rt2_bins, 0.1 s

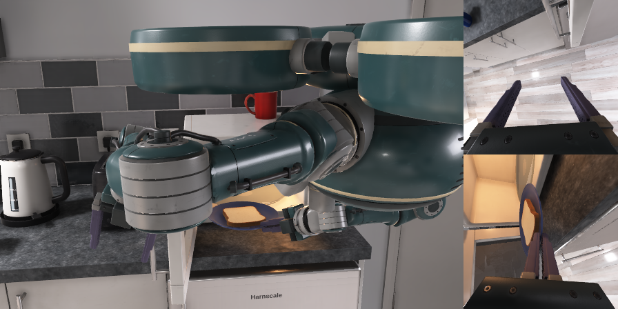R 326 -139 997, 89 -17 -42, -41 8 -91, 4. L 329 306 1124, 44 -7 -89, -73 -61 -31, 80. Camera -242 681 1479, 62 -74 -27, -77 -64 -1

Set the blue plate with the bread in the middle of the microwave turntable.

0 133 122 128 128 127 124 255 128 128 128 128 128 128 0
